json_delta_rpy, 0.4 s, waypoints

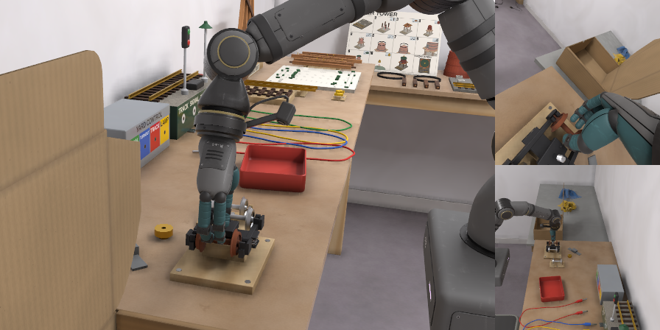R 454 202 71, 0 -21 -98, 1 98 -21, 20, tips 13 23 104, 18 56 105, 3 55 105. Base. Camera 274 865 404, 21 -92 -34, -97 -23 5

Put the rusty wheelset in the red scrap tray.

{"arm": {"position": {"x": 0.0, "y": 0.3, "z": -13.9}, "grip": 0.00, "thumb": {"thumb_x": 1.0, "thumb_y": 12.5, "thumb_z": -3.7}, "index": {"index_x": -0.4, "index_y": -8.7, "index_z": -1.9}, "middle": {"middle_x": 0.0, "middle_y": -4.4, "middle_z": -0.9}}, "base": {"forward": -0.1, "left": 0.1, "turn_left": 0.0}}
